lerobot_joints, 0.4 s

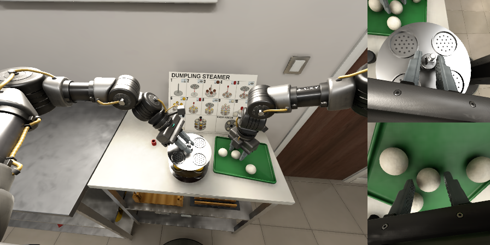R joints 102 23 -122 102 -61 5 39, 518 -194 33, 0 0 -100, -78 -62 0, 50. L joints 93 32 -99 112 -40 17 -108, 452 17 143, -18 -69 -70, -97 25 0, 24. Torso joints 743. Base. Camera 132 8 582, 71 7 -70, 9 -100 0
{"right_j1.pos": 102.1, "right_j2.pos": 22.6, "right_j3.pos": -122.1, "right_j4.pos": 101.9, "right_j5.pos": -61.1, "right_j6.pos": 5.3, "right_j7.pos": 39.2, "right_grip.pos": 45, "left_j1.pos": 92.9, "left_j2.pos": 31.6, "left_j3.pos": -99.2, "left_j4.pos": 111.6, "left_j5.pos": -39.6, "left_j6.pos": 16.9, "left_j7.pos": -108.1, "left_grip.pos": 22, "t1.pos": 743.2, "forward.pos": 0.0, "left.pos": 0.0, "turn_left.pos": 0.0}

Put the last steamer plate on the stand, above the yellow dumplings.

{"right_j1.pos": 101.2, "right_j2.pos": 22.5, "right_j3.pos": -122.4, "right_j4.pos": 101.3, "right_j5.pos": -60.7, "right_j6.pos": 4.6, "right_j7.pos": 38.8, "right_grip.pos": 45, "left_j1.pos": 92.2, "left_j2.pos": 31.5, "left_j3.pos": -99.5, "left_j4.pos": 111.4, "left_j5.pos": -39.3, "left_j6.pos": 16.3, "left_j7.pos": -108.8, "left_grip.pos": 0, "t1.pos": 743.4, "forward.pos": 0.1, "left.pos": 0.0, "turn_left.pos": 0.0}
